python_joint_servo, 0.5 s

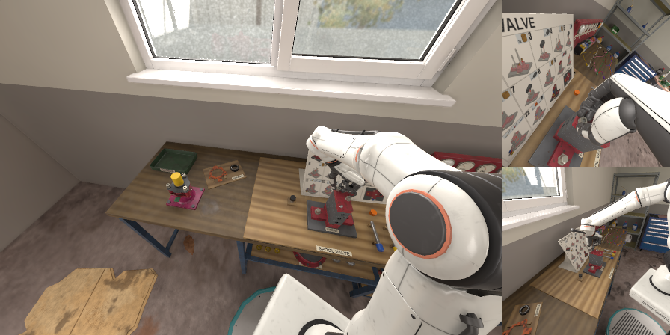R joints -31 17 105 -67 79 91, 587 144 218, 2 -5 -100, 48 -87 6, 12, tips 22 50 177, 34 81 178, 9 84 179, -14 57 94, -30 55 84. Torso joints 591. Base. Camera 7 203 807, 56 40 -73, 58 -82 0
arm.servo_j([-0.541, 0.300, 1.835, -1.170, 1.387, 1.585])
arm.gripper.move(0.012)
arm.move_thumb(0.022, 0.050, 0.177)
arm.move_index(0.034, 0.081, 0.178)
arm.move_middle(0.009, 0.084, 0.179)
arm.move_ring(-0.014, 0.057, 0.094)
arm.move_little(-0.030, 0.055, 0.084)
torso.move(0.591)
base.move(0.000, 0.000, 0.000)

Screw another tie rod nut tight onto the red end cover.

arm.servo_j([-0.542, 0.300, 1.834, -1.169, 1.387, 1.586])
arm.gripper.move(0.000)
arm.move_thumb(0.024, 0.078, 0.166)
arm.move_index(0.031, 0.065, 0.173)
arm.move_middle(0.008, 0.069, 0.171)
arm.move_ring(-0.014, 0.057, 0.090)
arm.move_little(-0.029, 0.056, 0.080)
